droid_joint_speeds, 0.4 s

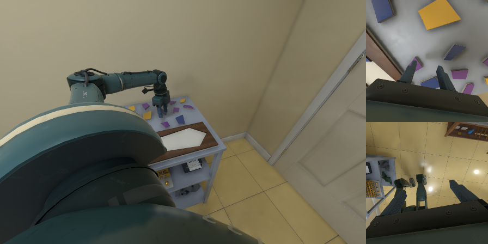R joints -12 125 34 125 -52 85 -133, 320 -266 296, 0 0 -100, 0 -100 0, 110. L joints 57 87 -68 76 91 -79 109, 369 614 61, 0 -1 -100, 86 51 0, 51. Torso joints 324. Base. Head 52 40. Camera 82 67 502, 48 60 -64, 78 -62 0

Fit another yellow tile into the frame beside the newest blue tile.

[0.00, 0.00, 0.00, 0.00, 0.00, 0.00, 0.00, 0.00, 0.31, -0.58, 0.00, -1.03, -0.22, -0.18, 1.10, 0.54, 0.001, 0.000, 0.000, 0.000, 0.00, 0.00]
